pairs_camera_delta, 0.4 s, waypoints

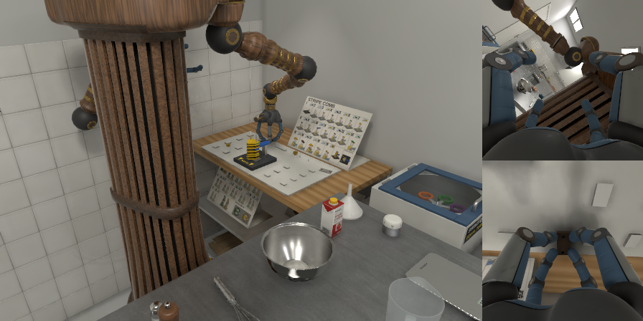R 163 -125 2110, 2 90 44, 5 -44 89, 36, tips 0 -27 179, 30 1 179, 1 28 178, -28 -1 178. L -251 -431 1647, 65 2 -76, 1 -100 -1, 138, tips 0 79 179, 78 0 179, 0 -79 179, -78 0 179. Base. Camera 1714, -2 -90 -44

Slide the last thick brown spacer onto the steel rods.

R: position x=+0 y=-8 z=-4 rotation rx=-0.1 ry=+0.0 rz=+0.0 grip=-16 thumb thumb_x=+0 thumb_y=+3 thumb_z=-2 index index_x=-6 index_y=-3 index_z=-3 middle middle_x=-2 middle_y=-4 middle_z=-1 ring ring_x=+4 ring_y=+2 ring_z=-2 | L: position x=+0 y=+0 z=+0 grip=+1 thumb thumb_x=+0 thumb_y=+0 thumb_z=+0 index index_x=+0 index_y=+0 index_z=+0 middle middle_x=+0 middle_y=+0 middle_z=+0 ring ring_x=+0 ring_y=+0 ring_z=+0 | base forward=+0 left=+0 turn_left=+0.0
